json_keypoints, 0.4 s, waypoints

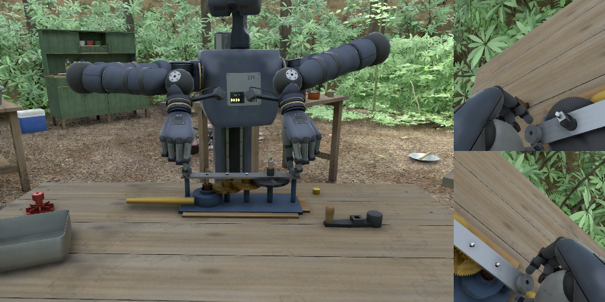R 515 -235 94, 0 0 -100, 99 -13 -1, 19, tips 16 23 125, 15 71 125, 6 43 74, -10 40 64, -22 40 59. L 573 18 95, -1 1 -100, -100 -1 1, 18, tips 15 -24 124, 15 -70 125, 6 -44 74, -10 -41 64, -22 -40 58. Base. Camera 1305 -274 360, -95 17 -27, 18 98 -1
{"right": {"points": [515.6, -235.5, 214.2, 495.9, -232.5, 94.3, 534.1, -237.7, 94.1], "thumb": [15.5, 23.4, 124.5], "index": [15.2, 71.0, 125.4], "middle": [6.2, 43.0, 74.0], "ring": [-9.9, 40.0, 64.0], "little": [-21.9, 39.6, 59.2]}, "left": {"points": [573.4, 17.1, 215.1, 553.7, 17.7, 95.2, 591.8, 18.0, 95.0], "thumb": [15.1, -23.8, 124.3], "index": [15.3, -70.3, 125.3], "middle": [6.4, -43.6, 73.6], "ring": [-9.8, -41.2, 64.2], "little": [-21.8, -39.9, 57.9]}, "base": [0.0, 0.0, 0.000]}

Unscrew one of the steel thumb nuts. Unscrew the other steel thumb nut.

{"right": {"points": [516.7, -234.7, 214.5, 508.4, -225.3, 94.5, 523.9, -244.0, 94.4], "thumb": [14.5, 35.4, 124.5], "index": [15.2, 59.0, 125.4], "middle": [6.1, 43.1, 74.3], "ring": [-9.9, 39.9, 65.4], "little": [-20.9, 38.7, 59.9]}, "left": {"points": [574.0, 18.6, 214.2, 563.6, 27.0, 94.3, 582.1, 10.8, 94.1], "thumb": [15.1, -34.8, 124.3], "index": [15.3, -58.3, 125.3], "middle": [6.5, -43.9, 74.1], "ring": [-9.8, -40.0, 66.2], "little": [-20.8, -38.9, 60.0]}, "base": [-0.2, 0.0, 0.000]}
